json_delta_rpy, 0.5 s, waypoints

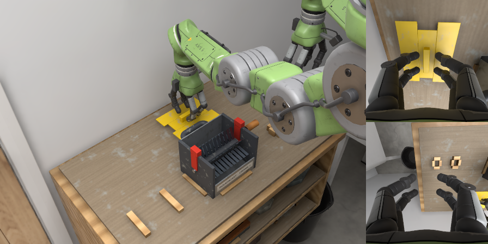R 459 -224 171, 0 0 -100, 1 100 0, 42, tips 19 -29 146, 18 29 147, -18 28 146, -18 -29 146. L 652 41 52, 3 -1 -100, -100 0 -3, 30, tips 18 23 146, 18 -23 146, -18 -23 146, -18 23 147. Base. Camera -48 595 812, 59 -45 -67, -64 -77 -5

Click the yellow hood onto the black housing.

{"right": {"position": {"x": -0.2, "y": 0.0, "z": 0.1}, "thumb": {"thumb_x": 0.0, "thumb_y": -0.6, "thumb_z": 0.2}, "index": {"index_x": 0.0, "index_y": 0.3, "index_z": 0.1}, "middle": {"middle_x": 0.0, "middle_y": 0.0, "middle_z": 0.3}, "ring": {"ring_x": 0.0, "ring_y": 0.5, "ring_z": 0.3}}, "left": {"position": {"x": 0.5, "y": 0.4, "z": -9.8}, "rotation": {"roll": 0.0, "pitch": -0.1, "yaw": 0.1}, "grip": 0.10, "thumb": {"thumb_x": 0.0, "thumb_y": -9.9, "thumb_z": 0.0}, "index": {"index_x": 0.0, "index_y": 9.4, "index_z": 0.0}, "middle": {"middle_x": 0.0, "middle_y": 7.6, "middle_z": 0.0}, "ring": {"ring_x": 0.0, "ring_y": -9.4, "ring_z": 0.0}}, "base": {"forward": 0.1, "left": 0.1, "turn_left": 0.0}}
